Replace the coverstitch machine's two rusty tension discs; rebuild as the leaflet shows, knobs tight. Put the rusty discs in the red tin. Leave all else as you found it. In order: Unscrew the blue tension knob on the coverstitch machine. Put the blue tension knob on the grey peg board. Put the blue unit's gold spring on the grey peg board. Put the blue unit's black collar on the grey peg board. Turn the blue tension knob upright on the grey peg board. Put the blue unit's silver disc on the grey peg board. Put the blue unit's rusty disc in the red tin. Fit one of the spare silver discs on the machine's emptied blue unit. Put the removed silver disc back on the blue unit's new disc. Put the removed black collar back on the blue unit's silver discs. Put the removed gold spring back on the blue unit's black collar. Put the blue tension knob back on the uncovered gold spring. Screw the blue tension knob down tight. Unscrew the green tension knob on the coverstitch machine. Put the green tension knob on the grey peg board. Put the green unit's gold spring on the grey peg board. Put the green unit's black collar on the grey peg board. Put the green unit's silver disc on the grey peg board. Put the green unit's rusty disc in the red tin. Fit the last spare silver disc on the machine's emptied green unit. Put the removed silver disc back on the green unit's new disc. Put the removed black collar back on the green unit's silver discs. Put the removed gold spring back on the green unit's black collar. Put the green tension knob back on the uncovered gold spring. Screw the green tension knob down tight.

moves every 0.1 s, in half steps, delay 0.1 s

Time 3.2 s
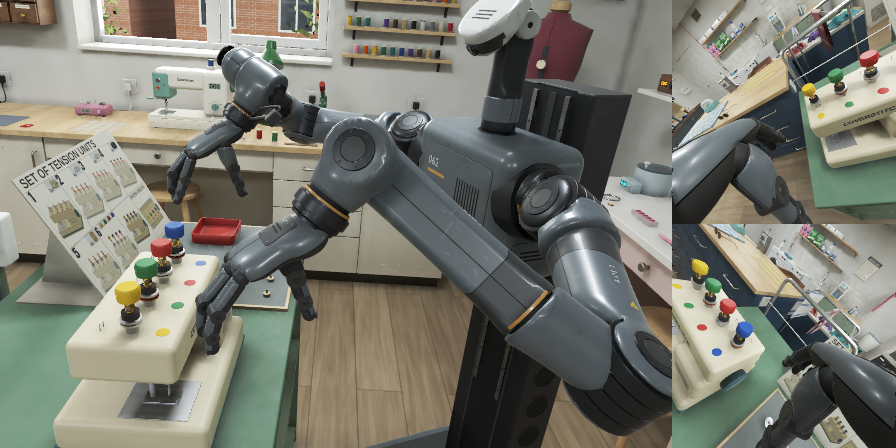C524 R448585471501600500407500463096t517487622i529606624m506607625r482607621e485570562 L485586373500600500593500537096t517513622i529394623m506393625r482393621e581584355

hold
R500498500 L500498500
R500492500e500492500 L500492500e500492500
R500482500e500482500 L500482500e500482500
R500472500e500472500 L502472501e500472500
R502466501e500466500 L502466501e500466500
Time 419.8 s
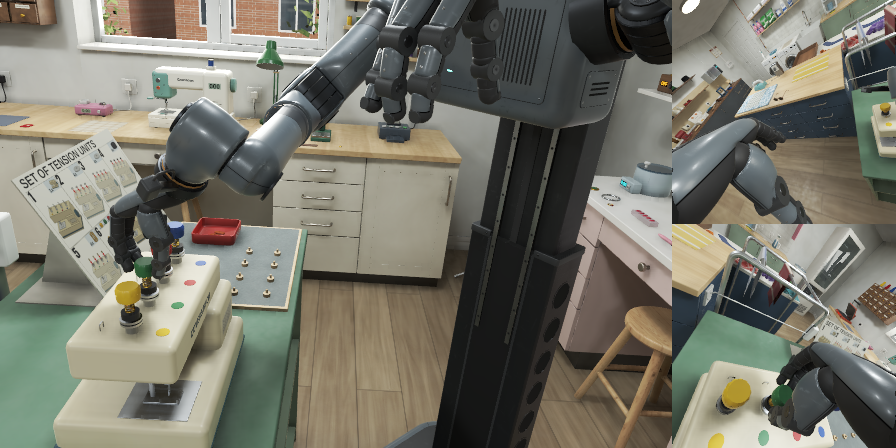C524 R441587405500600500404500529034t517521624i526572625m506571625r487541560e489544488 L523515347500600500577500563096t517513622i529394623m506393625r482393621e620514358

R502500501500390500500r500500505
R500500503500390500500 L499500502
R498500503500390500500m500499500r500500502e463472584
R498498503500388500500
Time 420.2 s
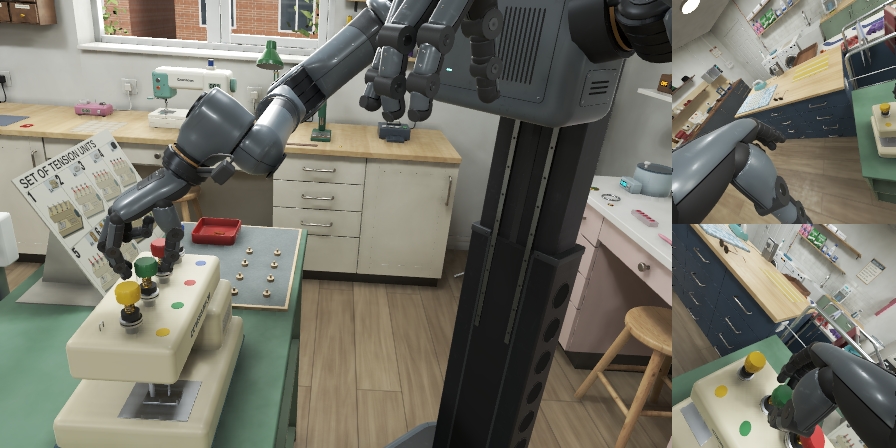C524 R442588405500600500413500450036t516520624i526573625m506573625r487540566e481541509 L523515348500600500578500563096t517513622i529394623m506393625r482393621e620513358

R500498500498390499500r500500501 L501500498
R498498499498396499500
R496498499498406499500t500501500
R496498499498412499500
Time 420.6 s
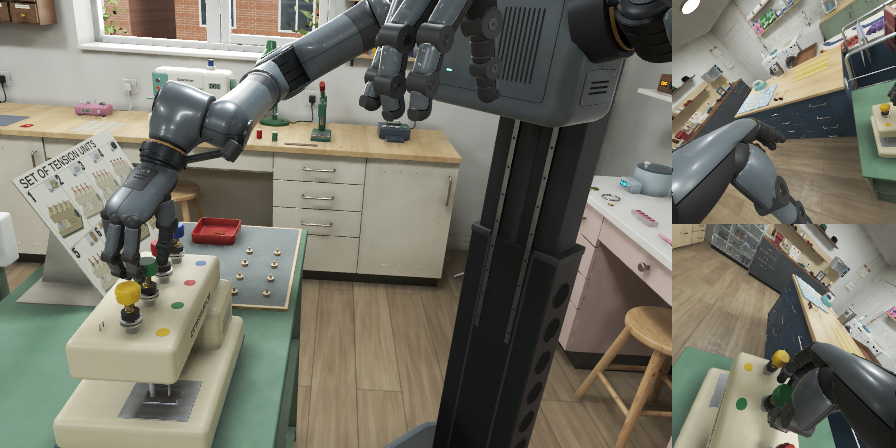C524 R442588406499600501474500403035t516520624i526573625m506572625r487540567e474530514 L523515348500600500578500563096t517513622i529394623m506393625r482393621e620513358

R496498499501412498500
R497496498501410498500t500502500i500496500m500498500
R500494497500414497500t500506500i499493500m500495500
R502496497500420497500m500495500
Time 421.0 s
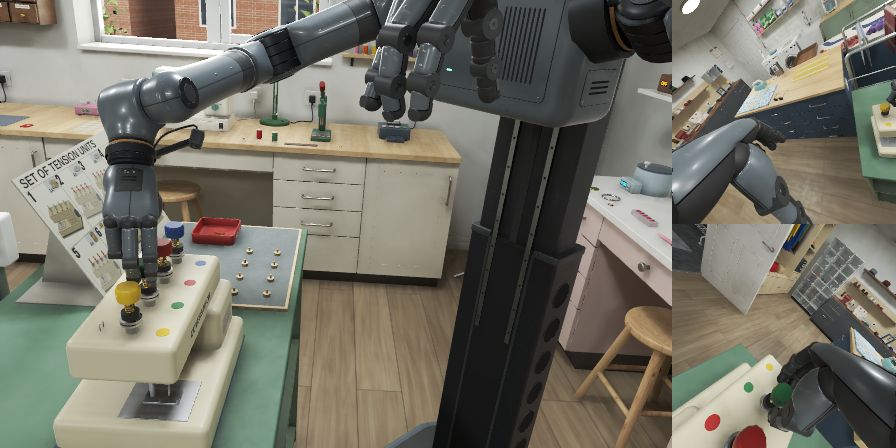C524 R441588406499600501538501408032t517522624i526571625m506571625r487540567e472525501 L523515347500600500577500563096t517513622i529394623m506393625r482393621e620513358

R504498498498448499500t500505500i499493500m500495500
R503498500498480499500t500502500i500498499m500494500
R502498501501496498500t500500499m500494500
Rm500494499
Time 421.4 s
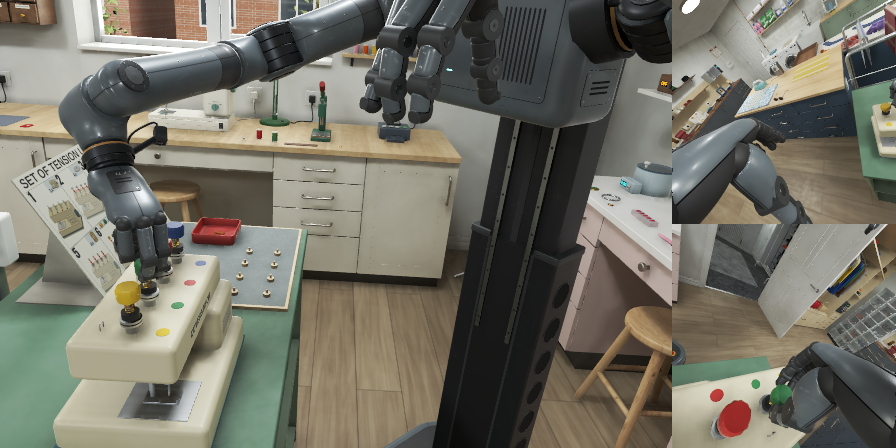C524 R442588406500600499565499424024t517524624i525566625m506565625r487540567e473523492 L523515347500600500577500563096t517513622i529394623m506393625r482393621e620513358

Rt501507498i500494499m500498498
R500498500500502500500t501514497i499492498m500496497r500500497
R496498502500528500500t502517496i499491498m500494497 L499500502
R496498502500562500500t501513498i499494499m500495499r500500497
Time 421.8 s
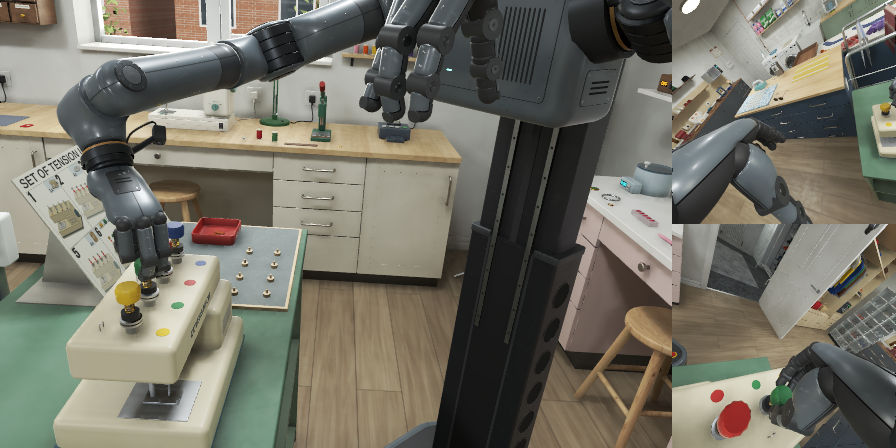C524 R442588406501600500563500422022t517525623i525564624m506564624r487540565e473523495 L523515347500600500577500563096t517513622i529394623m506393625r482393621e620513358

R496496502499582502500t501513497i499493498m500495498r500500497
R497498500499588502500t501514497i499491498m500494498r500500497 L502498501
R498498499500588500500t501515496i499490497m500492497r500500497e505522562
R499498502498588499500t501516496i499489497r500500497 L498500499
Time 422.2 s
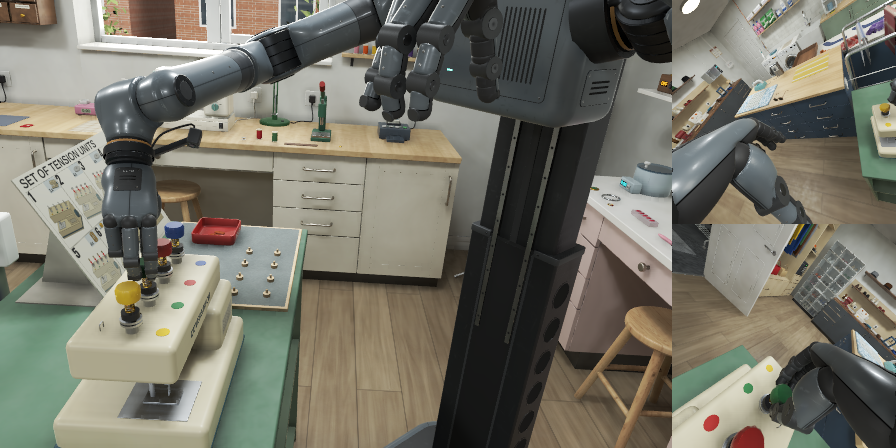C524 R442588406500600501509501400022t517527623i525565625m506565625r487540561e472528511 L523515347500600500577500563096t517513622i529394623m506393625r482393621e620513358

R499498502497590500500
R499498502497596500500r500501497
R499498502500604500500
R500498500500610500500
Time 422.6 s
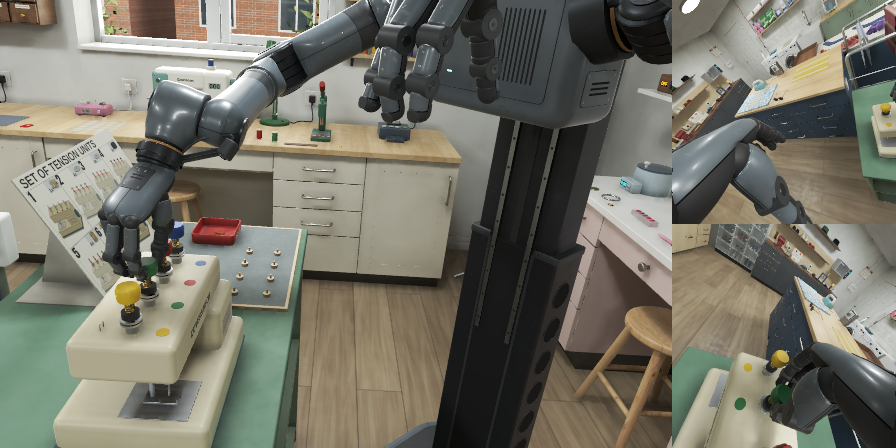C524 R442588406501600500443500418021t516527623i525565625m506564625r487541558e478537513 L523515347500600500577500563096t517513622i529394623m506393625r482393621e620513358

R500498500500612500500r500501499
R500498500500612500500
R500500500502612501500e535510400
R501500498503612500500 L502500501
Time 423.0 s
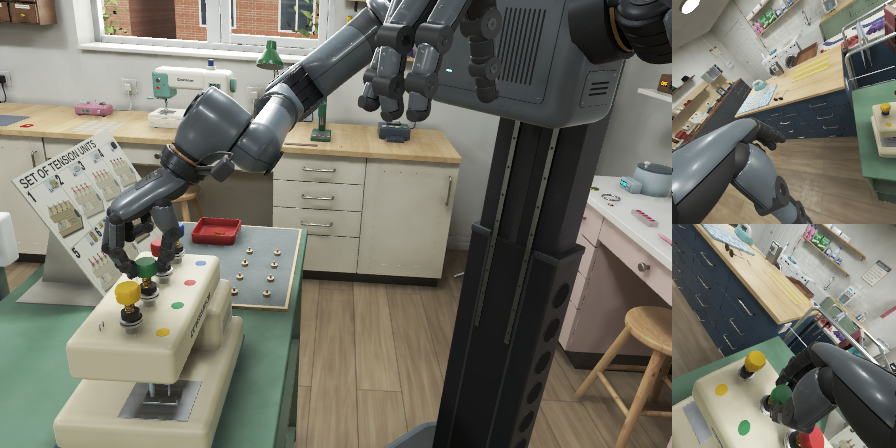C524 R441588405501600499401501486021t516526624i525564625m506564625r487542557e486544496 L523515347500600500577500563096t517513622i529394623m506393625r482393621e619513358

R503500500503610500500t502514497i499492498m500494498r500501500
R503500500503600500500t501506499i500497499m500498499
R503500500501584498500t501500500i500501500m500501500r500499500
R504500501501554498500t500499500i500502500m500501500r500499500
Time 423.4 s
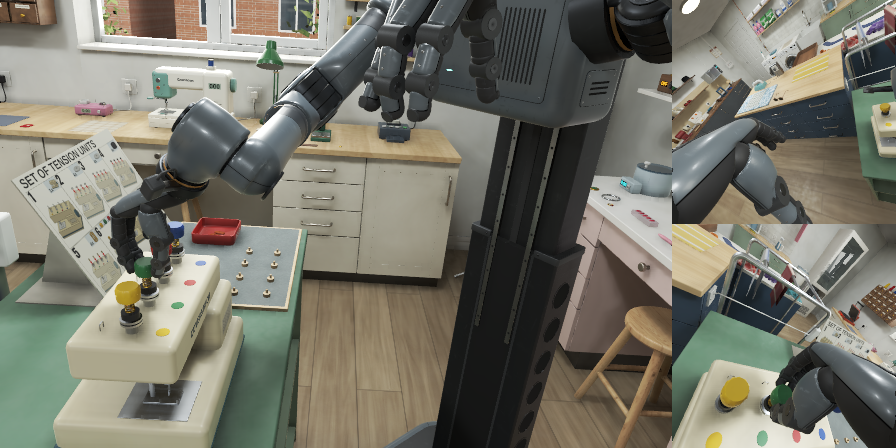C524 R441588405500600499423500564023t515525624i525565625m506565625r486543557e494539474 L523515347500600500578500563096t517513622i529394623m506393625r482393621e620513358

Rt501498500i500502500m500501500
R503500500501476498500t500498500i500502500m500502500
R500500500500438500500t500496500i500504500m500505500r500500501e470530567
R500500500500412500500i501507500m500507500r500499505
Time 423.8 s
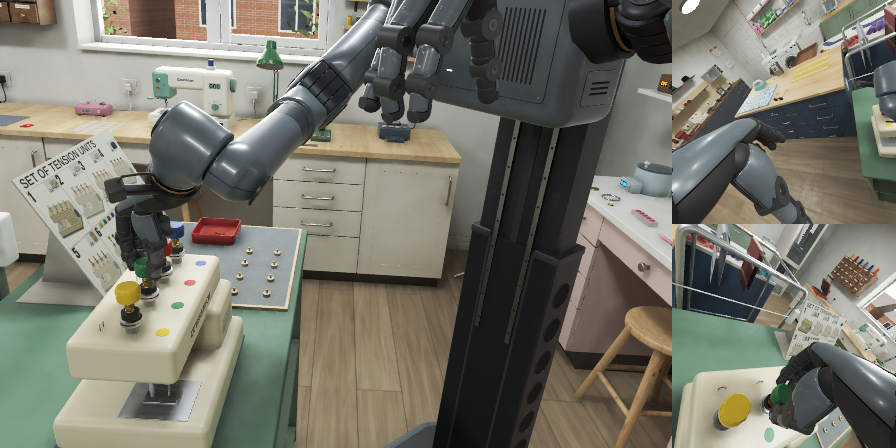C524 R441588405500600499420500560028t516523624i525568625m506568625r487542557e493540477 L523515347500600500578500563096t517513622i529394623m506393625r482393621e620513358

R499500502500396500500t501498500i500505500
R500500500500390500500m500502500r500499505e455512613
R502500501500390500500r500499505
R502500501500388500500i500499500r500499505
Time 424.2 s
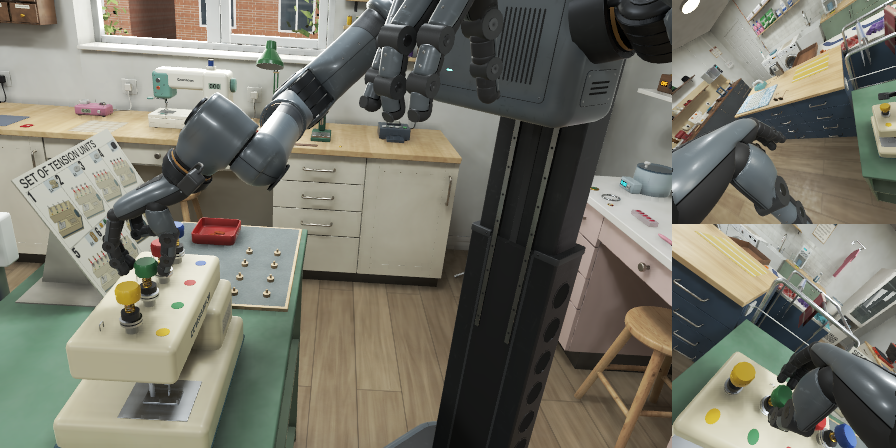C524 R441588405500600500401500489036t517521624i526573625m506573625r487541562e484543500 L523515347500600500577500563096t517513622i529394623m506393625r482393621e620514358

R500498500500388500500r500500503e463470584
R500498500498388499500
R499498502498390499500
R497498500498396499500
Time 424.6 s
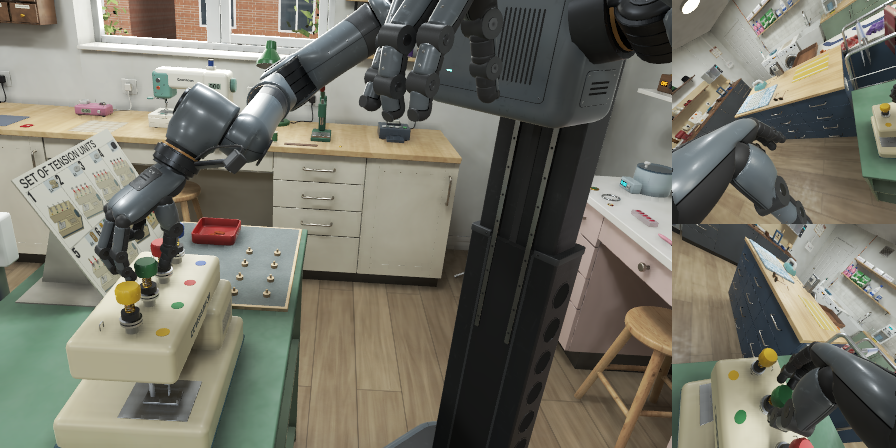C524 R442588405500600501441501419035t517521624i526572625m506573625r487540566e476535513 L523515347500600500577500563096t517513622i529394623m506393625r482393621e620514358

R496498499498406499500
R496496499498410499500 L501500498
R497496500498412499500
R498496499498412499500t500502500i500497500m500497500
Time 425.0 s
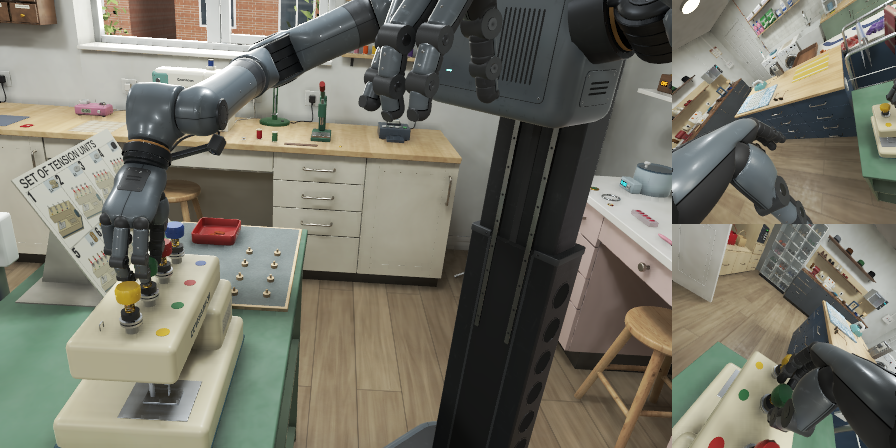C524 R442588406499600501507501400035t517521624i526572625m506573625r487540566e472526509 L523515347500600500577500563096t517513622i529394623m506393625r482393621e620514358

R501496498500414497500t500506500i499493500m500494500
R502496497500420497500
R502498497500448497500t500505500i499493500m500494500
R504498498500478500500t500502500i500498500m500494500
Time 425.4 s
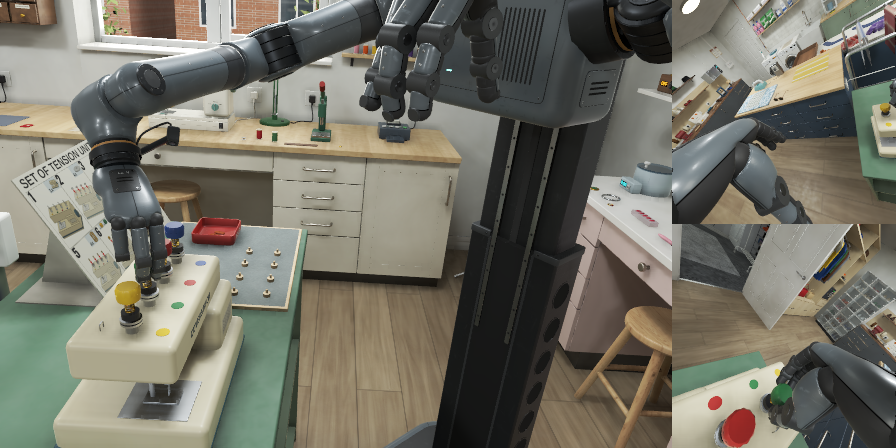C524 R442588406500600499561499421026t517525624i525567625m506568625r487540566e473523493 L523515347500600500577500563096t517513622i529394623m506393625r482393621e620513358

R502498501500496500500t500500499i500499499m500494499
Rm500494499
R500498500500502500500t500507499i500494499m500497499
R497498500502528501500t501513498i499492499m500495498r500500498
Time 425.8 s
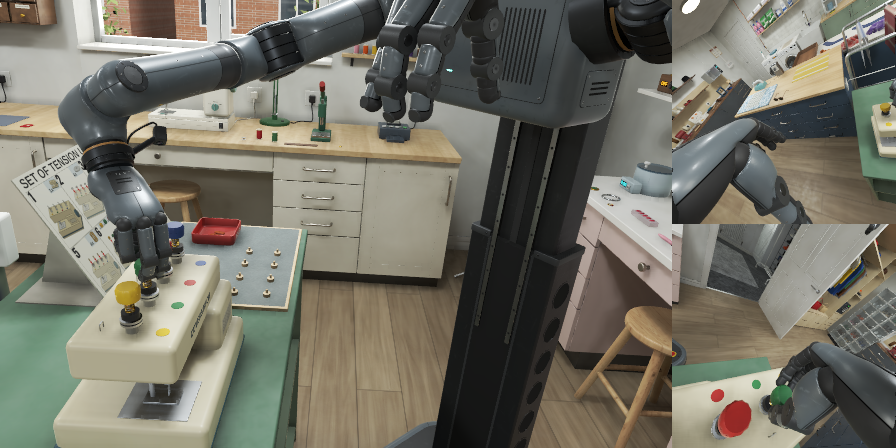C524 R442588406500600499565499424024t517524624i525566625m506563625r487540566e473523493 L523515347500600500577500563096t517513622i529394623m506393625r482393621e620513358

R493498503502562501500t501518496i499491498m500494497r500500497 L499500502
R495498504500582500500t501515496
R497498505498588499500t501515496i499491497m500493497r500500497
R498498503498588499500t502516496i499489497r500500497
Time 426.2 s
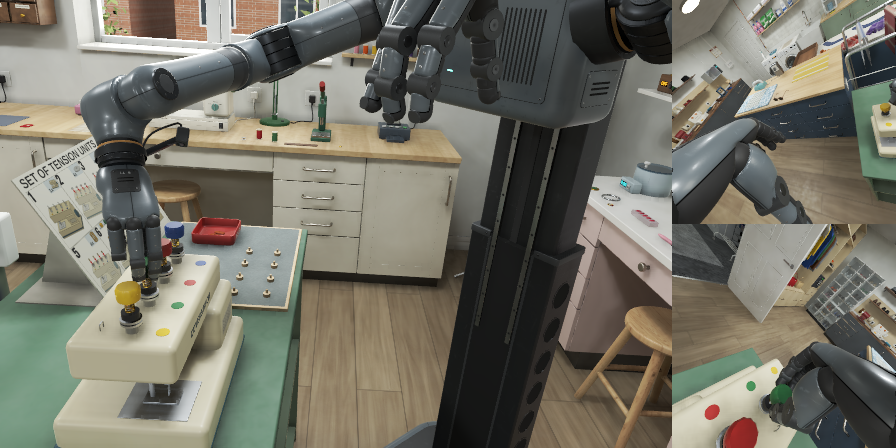C524 R442588406500600501525501403021t516527624i525565625m506564625r487540563e472526508 L523515347500600500577500563096t517513622i529394623m506393625r482393621e620514358

R499498502497588500500m500491496e511526547
R500496500499590502500r500500497
R500496500499598502500
R500498500499606502500
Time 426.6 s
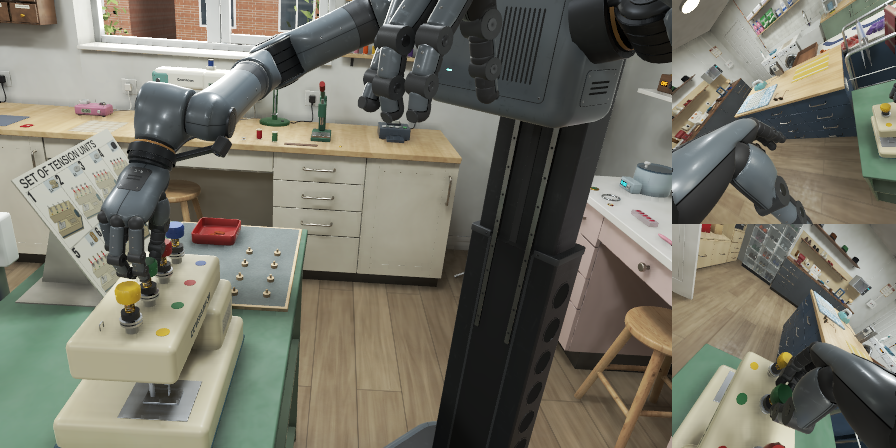C524 R442588406501600501460501408021t516527624i525565625m506563625r487540560e475533514 L523515347500600500577500563096t517513622i529394623m506393625r482393621e620513358

R500498500500610500500t503516496r500501498
R500498500500612500500
R501498498502612501500e535528415 L504500498
R502498497502612501500r500501499
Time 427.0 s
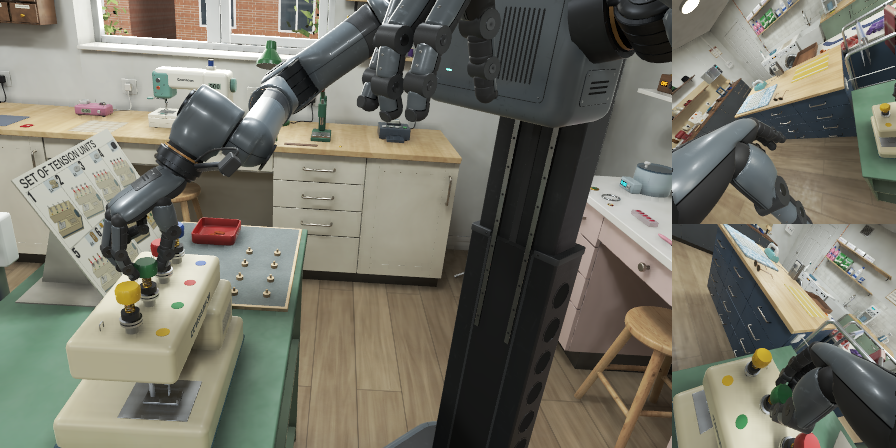C524 R441588406501600499406501465021t516526624i525565625m506563625r487541558e483542502 L523515347500600500578500563096t517513622i529394623m506393625r482393621e620513358

R501498498502612501500
R503498500503612500500t502515497i499491498m500493498r500501499
R504498498503602500500t501506499i500497499m500497499e540468387
R504500498503586500500t501500500i500501500m500501500r500499501 L500500500
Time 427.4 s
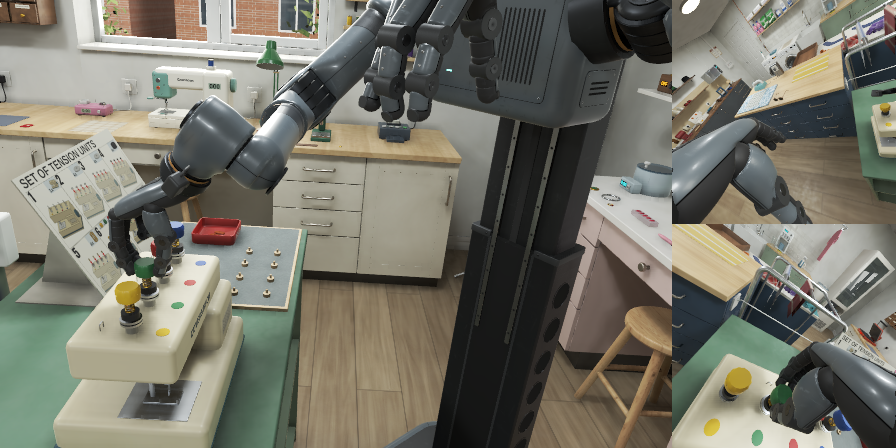C524 R441588406501600499411501545021t516526624i525564625m506563625r486542557e492540479 L523515347500600500578500563096t517513622i529394623m506393625r482393621e620514358

R504500498503554500500t501499500i500501500r500499501
Rt501498500i500502500m500501500
R503500500500476500500t500497500i500502500m500501500
R500500500500438500500t500495499i500504499m500504499
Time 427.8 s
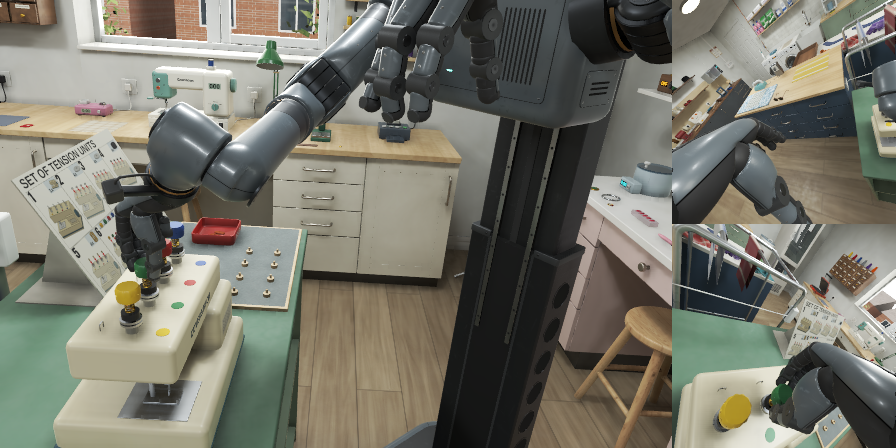C524 R441588405500600500428500569026t516524624i525567625m506566625r487541558e494538473 L523515347500600500577500563096t517513622i529394623m506393625r482393621e620514358

R499498502500412500500t500496500i501507499m500507499r500499504e461534595 L500498503
R499498502500398500500t501498500i501505500m500507499r500499505
R500500500500392500500i500503500r500499506
R500500500500388500500m500501500r500500505e457494607
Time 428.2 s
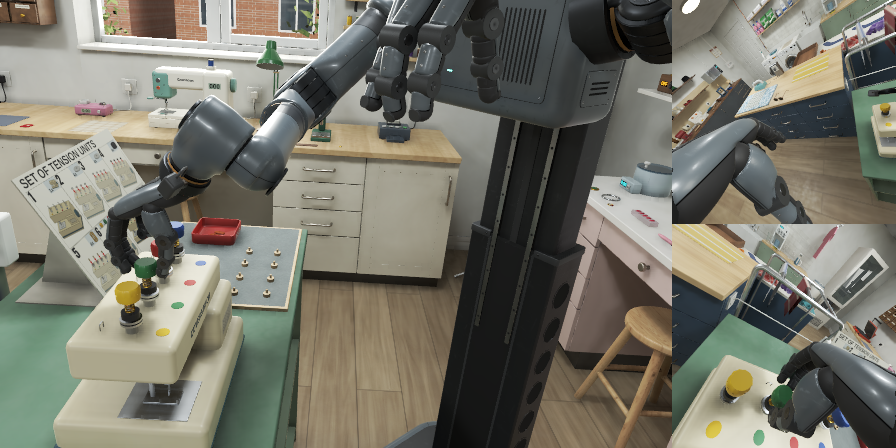C524 R441588405500600500400500510037t517520624i526574625m506573624r487540562e486543494 L523515347500600500577500563096t517513622i529394623m506393625r482393621e620514358

R500500503500388500500i500499500m500499500r500500504 L499500502
R499500504500390500500
R498500503498390499500e464458565
R497498500498390499500
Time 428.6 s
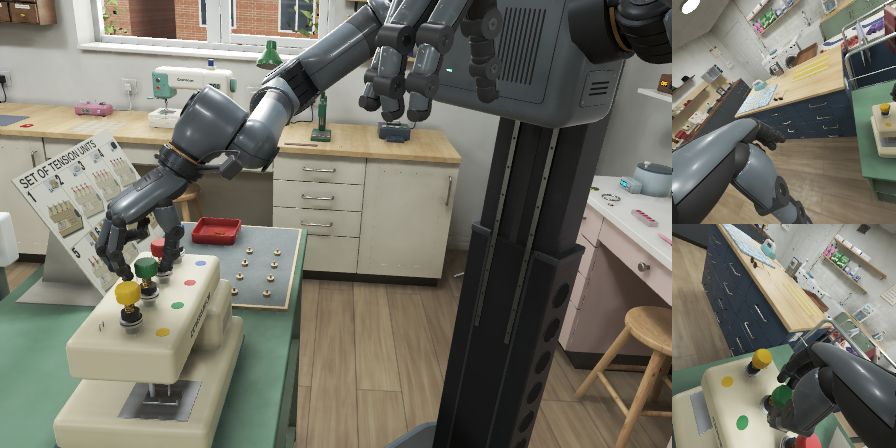C524 R442588405500600501426501433036t517520624i526573625m506573624r487540566e478537512 L523515348500600500577500563096t517513622i529394623m506393625r482393621e620514358

R497496500497398500500
R497498500498406499500
R497498498500410497500 L502500497
R497496498500412497500
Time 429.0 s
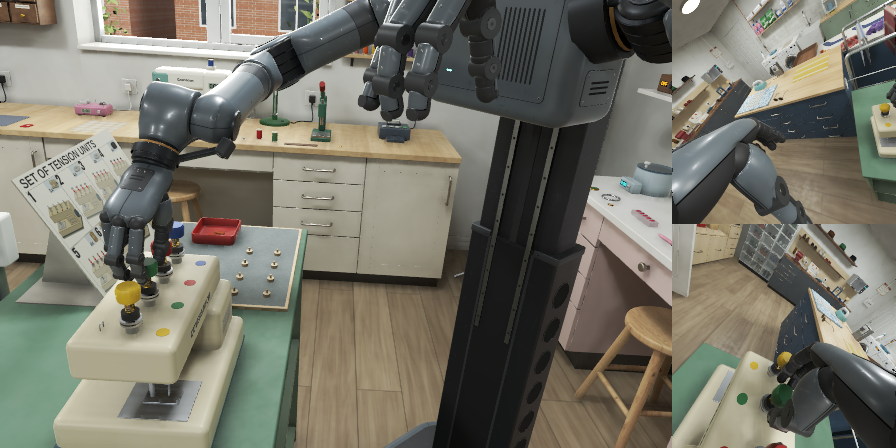C524 R442588406499600501491501400036t517520624i526573625m506573624r487540566e472526512 L523515348500600500578500563096t517513622i529394623m506393625r482393621e620513358

R498498499500414500500t500502500i500498500m500499500
R501496498498416499500t500505500i499494500m500496500
R501498498500422497500t500505500m500496500
R501498498500448497500t500505500i499494500m500496501
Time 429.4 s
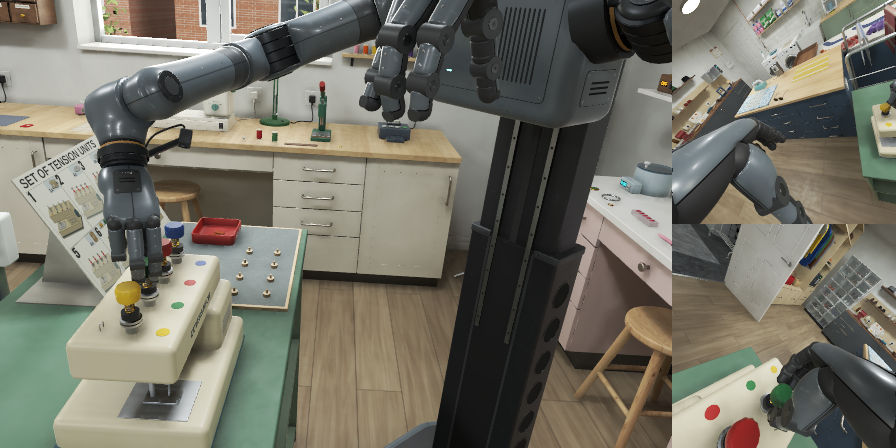C524 R441588406499600499551500414030t517523624i526569625m506571624r487540566e472523496 L523515347500600500577500563096t517513622i529394623m506393625r482393621e620513358

R503498500501478498500t500505500i499494500m500496501
Rt499500500i499494500m500495500
Ri500499499m500494499
Rt500500499m500494499
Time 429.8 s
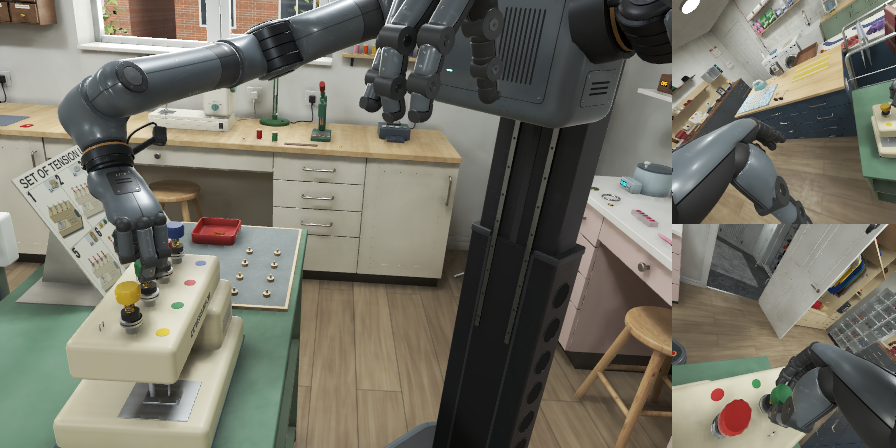C524 R442588406500600500565500424024t517523624i525564625m506565625r487540566e473522492 L523515347500600500577500563096t517513622i529394623m506393625r482393621e620513358

Rt500504499i500496499m500499500
R498498499500512500500t501509498i499493499m500498499r500500499
R497498500500544500500t501513497i499492498m500496498r500500497
R496498502500572500500t501514497
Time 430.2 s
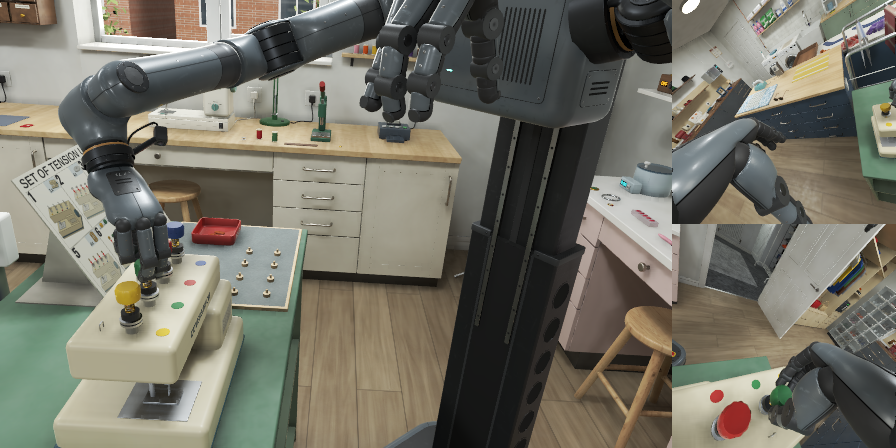C524 R442588405500600501553500415022t517524624i525563625m506563624r487540565e472523497 L523515347500600500577500563096t517513622i529394623m506393625r482393621e620513358

R496498502500586500500t501515497i499492498m500495498r500500497
R499498502498588499500t501516497i499490498m500494498r500500497e501522572
R499498502497590500500t501516496i499489497m500493497e522552556 L497500500
R499498502497594500500t502516496r500500497
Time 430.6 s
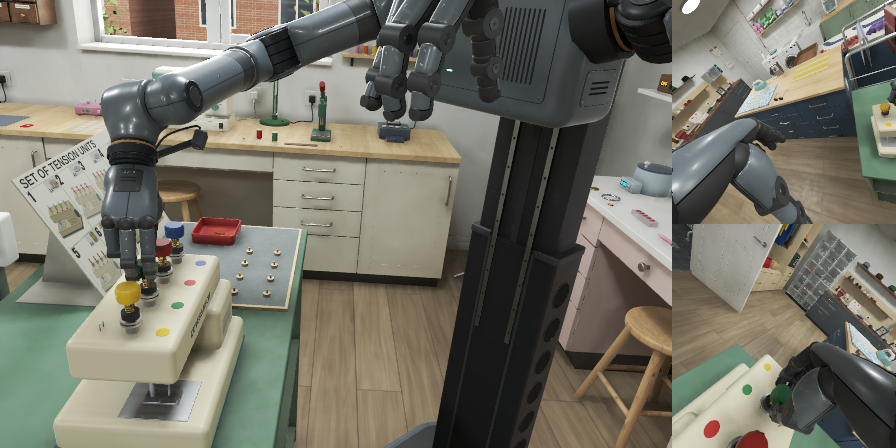C524 R442588406501600501500501400021t516526624i525564625m506564625r487540562e473530512 L523515347500600500577500563096t517513622i529394623m506393625r482393621e620514358

R499498502500600500500m500492497
R499498502500606500500r500501497
R499498502499610502500
R499498502500612503500
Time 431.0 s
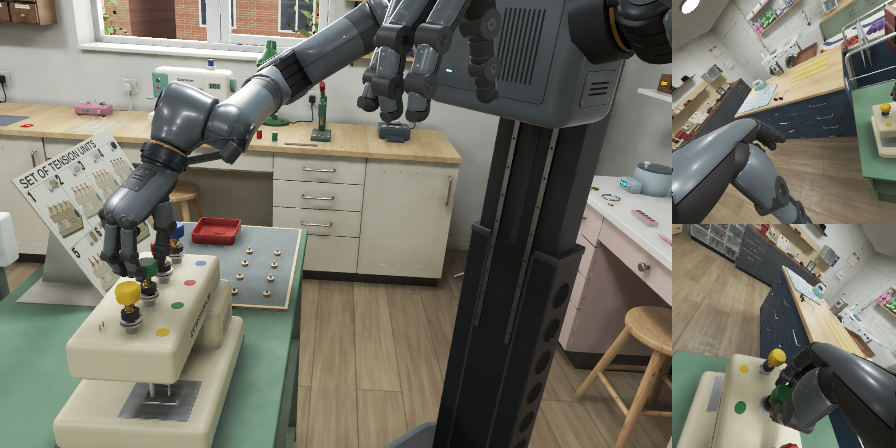C524 R442588405501600500432501426021t516526624i525564625m506564625r487541559e480541511 L523515347501600500577500563096t517513622i529394623m506393625r482393621e619514358

R500498500502614501500r500501498
R500500500503612500500
R502500501503612500500 L502500501
R503500500503612500500e540482387 L503500500
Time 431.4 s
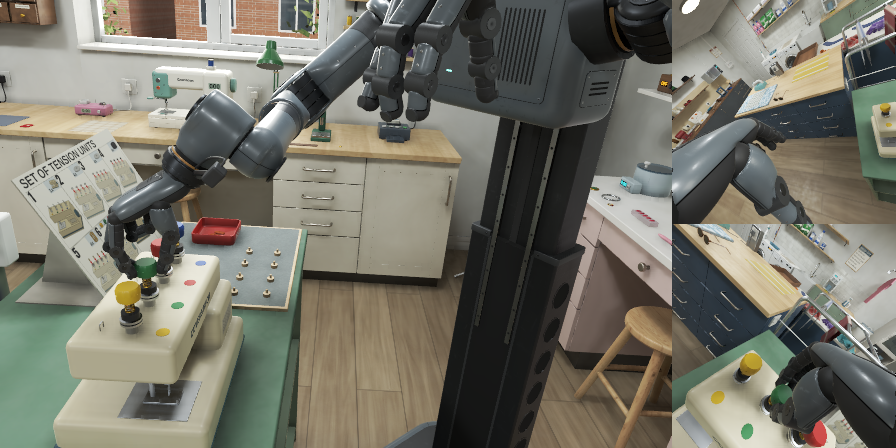C524 R441588405501600499400501500021t516526624i525563625m506564624r487542556e489546491 L523515347500600500577500563096t517513622i529394623m506393625r482393621e619514358

R503500500503604500500t501508499i500495499m500496499
R504500501503592500500t501500500i500501500m500500501e531452400
R506500499503566500500t500499500m500501500
R506500499503532500500t500499500i500502500m500502500
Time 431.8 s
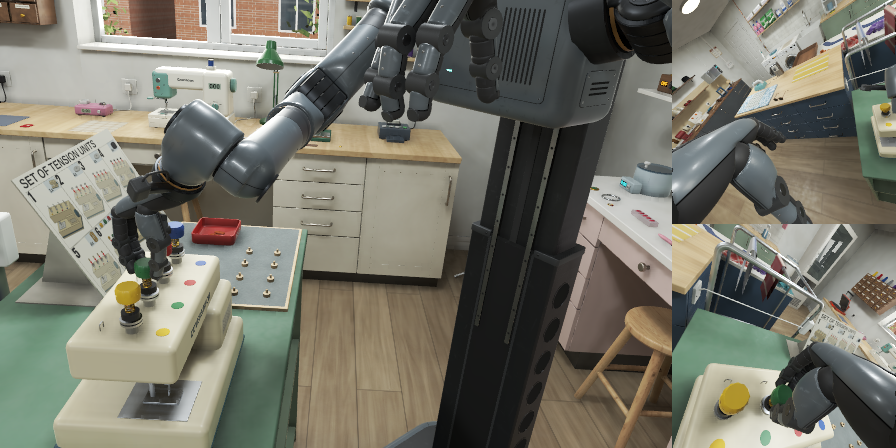C524 R441588405500600499424501566023t516525624i525565625m506565625r486542556e495538472 L523515347500600500578500563096t517513622i529394623m506393625r482393621e620513358

R504500501503490500500t500498500i500502500m500502499
R502500501501448498500t500497500i500502500
R499500502500418500500t501495500i501508499m500506499r500499504
R500500503500400500500t501497499i501507499m500507499r500498506e458534605
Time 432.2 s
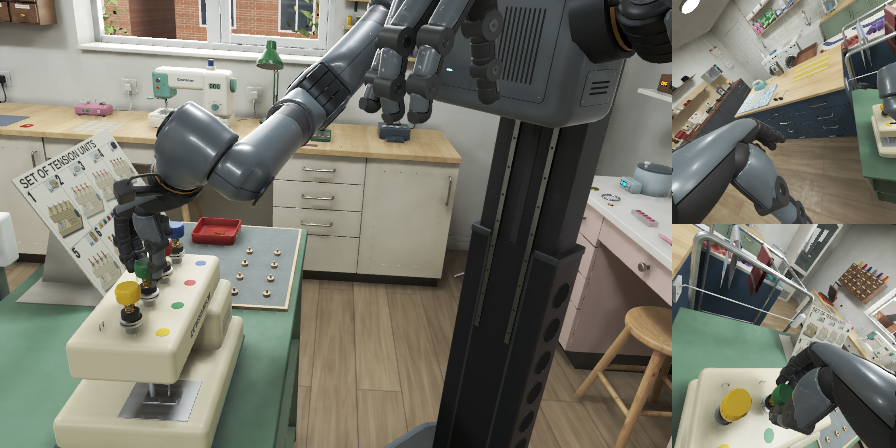C524 R441588405500600499414501551028t516523624i525567625m506568625r487542556e492542481 L523515347500600500577500563096t517513622i529394623m506393625r482393621e620513358

R500500503500392500500t501499500i500505500m500505500r500498507
R502500501500390500500i500501500m500501500r500499506
R499500502500390500500i500499500r500500504e459488601 L499500502
R499500502500390500500r500500503 L499500502
